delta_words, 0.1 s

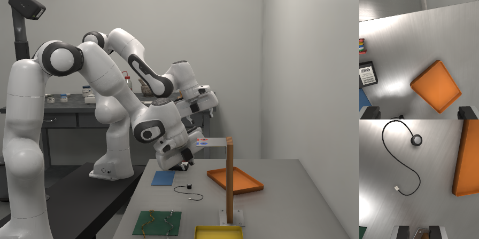R 17 512 1461, 32 92 23, 84 -39 37, 20. L 92 421 1848, 35 94 -6, 90 -35 -24, 80. Camera 1457, -1 22 97, 100 3 0

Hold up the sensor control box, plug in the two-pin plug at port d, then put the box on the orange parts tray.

R right 6 down 15 near 1 tipnear 4 ccw 4 L left 6 down 31 near 10 tipnear 2 ccw 14 tipleft 9
